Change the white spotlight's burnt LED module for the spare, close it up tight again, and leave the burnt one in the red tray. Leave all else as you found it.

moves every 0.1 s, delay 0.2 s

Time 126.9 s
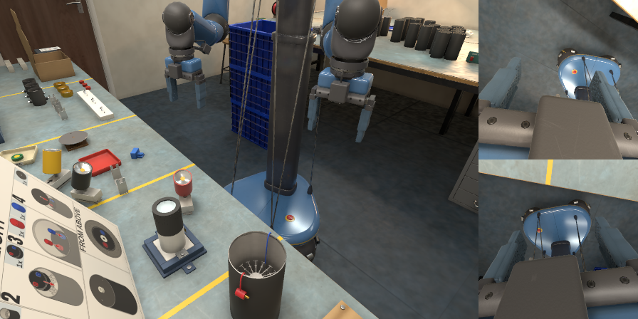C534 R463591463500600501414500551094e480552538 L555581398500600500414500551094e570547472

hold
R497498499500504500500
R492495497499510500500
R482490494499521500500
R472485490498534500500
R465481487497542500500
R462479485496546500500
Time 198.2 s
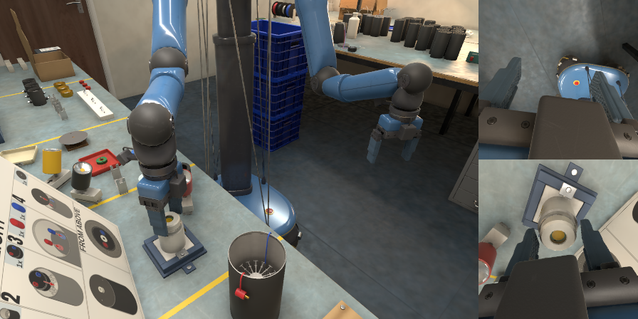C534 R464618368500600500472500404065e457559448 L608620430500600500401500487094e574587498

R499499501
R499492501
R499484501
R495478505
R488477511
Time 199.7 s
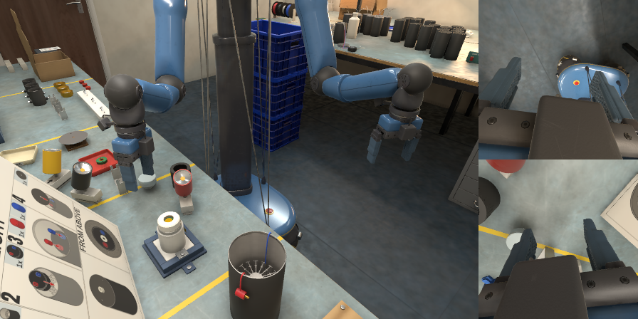C534 R438620407499600492472492404065e446588483 L608620430500600500401500487094e574587498

R495514531502500500500
R498513516504500500500
R499507506
R500502501
hold
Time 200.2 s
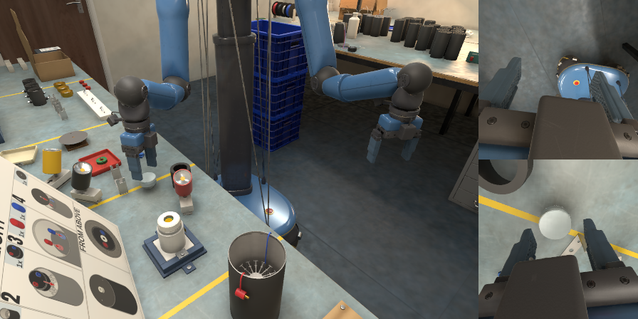C534 R435627425499600494472494404065e447595503 L608620431500600500401500487094e574587498

R500500500
hold
R500504501502500500500
R501510501504500499500
R501516500504500499500
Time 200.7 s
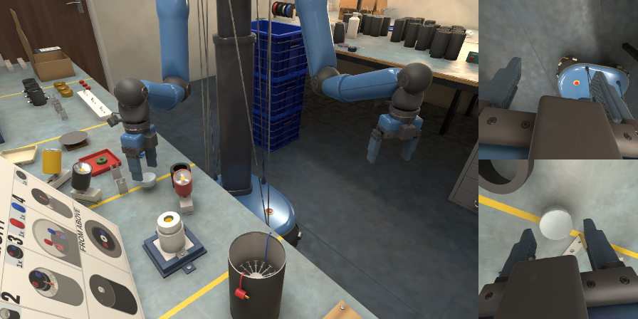C534 R435628425499600494472494404065e447595503 L608620430500600500401500487094e574587498

R500519500503500500500
R500516501502500500500
R500510501
R500505500
R500501500
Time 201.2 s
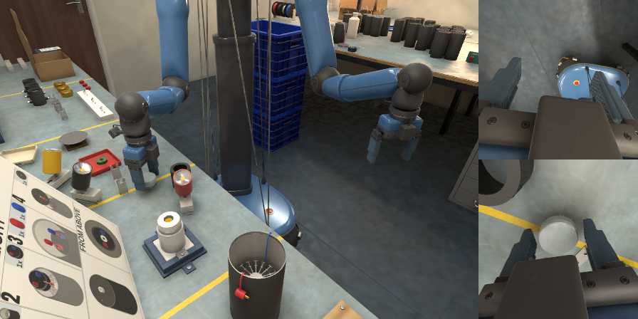C534 R435636425500600500472500404065e446594502 L608620430500600500401500487094e574587498

hold
R500500500500500500480
hold
hold
hold
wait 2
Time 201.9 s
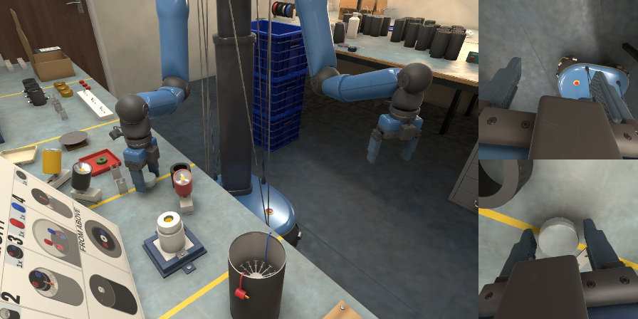C534 R435637425500600500472500404058e446595503 L608620430500600500401500487094e574587498

hold
hold
R500491500
R500481499499500500500
R502466494493500501500
R505454487486500502500
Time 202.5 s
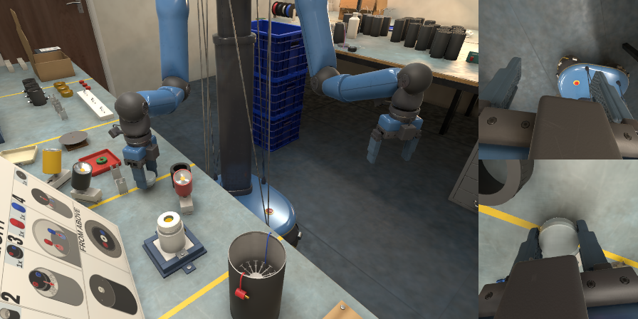C534 R435634425500600500472500404048e446594502 L608620430500600500401500487094e574587499

R511451476485500501500
R516455465487500500500
R522468456492500499500
R526481451499500499500
R527491448505500499500
